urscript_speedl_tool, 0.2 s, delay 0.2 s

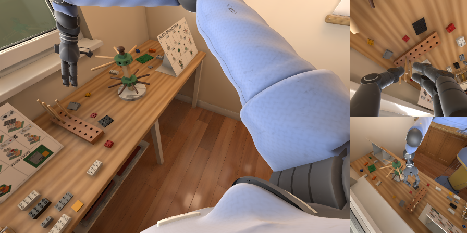R -481 436 588, -33 92 -21, 36 -9 -93, 18, tips 0 -21 176, 15 19 178, -15 19 178. Base. Camera 688, 0 76 65, 100 0 0

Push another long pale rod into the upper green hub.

speedl(in_tool([-0.161, 0.021, 0.113, -0.26, -0.21, 0.82]), a=5)
rq_move(225)
set_thumb([0.000, 0.000, 0.000])
set_index([0.000, 0.000, 0.000])
set_middle([0.000, 0.000, 0.000])
set_base([0.000, 0.000, 0.00])
